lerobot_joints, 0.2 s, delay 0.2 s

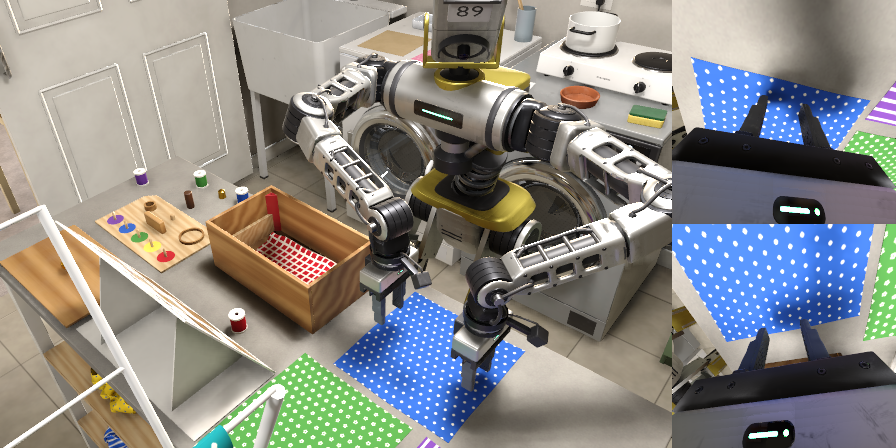R joints 98 -11 -108 68 105 -76 -14, 421 120 62, 0 -1 -100, 100 0 0, 44. L joints 101 63 -117 105 91 -73 -48, 422 312 31, 0 0 -100, 100 0 0, 44. Torso joints 390. Base. Camera 1049 610 852, -57 -56 -59, -67 74 -5
{"right_j1.pos": 98.0, "right_j2.pos": -11.1, "right_j3.pos": -107.6, "right_j4.pos": 68.4, "right_j5.pos": 104.7, "right_j6.pos": -75.7, "right_j7.pos": -13.7, "right_grip.pos": 40, "left_j1.pos": 101.3, "left_j2.pos": 62.6, "left_j3.pos": -116.7, "left_j4.pos": 105.3, "left_j5.pos": 90.6, "left_j6.pos": -72.5, "left_j7.pos": -48.4, "left_grip.pos": 40, "t1.pos": 390.4, "forward.pos": 0.0, "left.pos": 0.0, "turn_left.pos": 0.0}

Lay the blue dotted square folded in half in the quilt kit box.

{"right_j1.pos": 93.1, "right_j2.pos": -11.7, "right_j3.pos": -110.1, "right_j4.pos": 67.1, "right_j5.pos": 101.1, "right_j6.pos": -72.4, "right_j7.pos": -13.5, "right_grip.pos": 40, "left_j1.pos": 99.6, "left_j2.pos": 62.2, "left_j3.pos": -117.0, "left_j4.pos": 104.7, "left_j5.pos": 89.6, "left_j6.pos": -70.8, "left_j7.pos": -48.3, "left_grip.pos": 40, "t1.pos": 390.4, "forward.pos": 0.0, "left.pos": 0.1, "turn_left.pos": 0.0}
